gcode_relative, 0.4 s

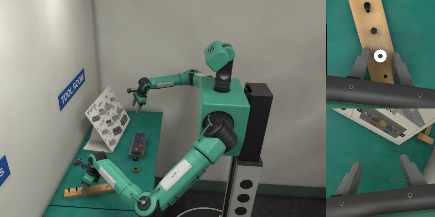R 550 -483 153, 33 -16 -93, 50 -80 32, 65. L 698 187 34, 40 -5 -91, -11 -99 1, 37. Base. Camera 247 1253 1071, 6 -88 -46, -100 -8 3

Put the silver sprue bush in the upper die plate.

T2 G91 G1 X-0.1 Y0.1 Z-0.3 A0.0 B0.0 C0.0 S0.0
